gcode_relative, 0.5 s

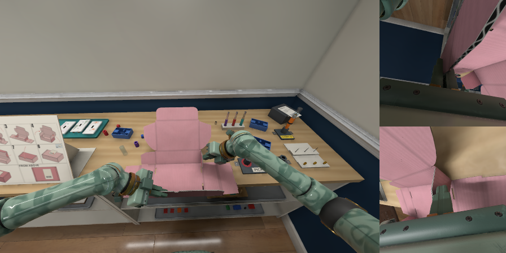R 477 -88 71, 30 51 -81, 0 -85 -53, 0. L 335 91 51, 1 -71 -70, 100 0 2, 3. Base. Head -2 43. Camera 151 -3 571, 73 -3 -68, -3 -100 0

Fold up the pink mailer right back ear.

T1 G91 G1 X29.4 Y56.7 Z-26.6 A-7.2 B-5.4 C-2.4 S0.2
T2 G91 G1 X0.0 Y0.0 Z0.0 A0.0 B0.0 C0.0 S0.0
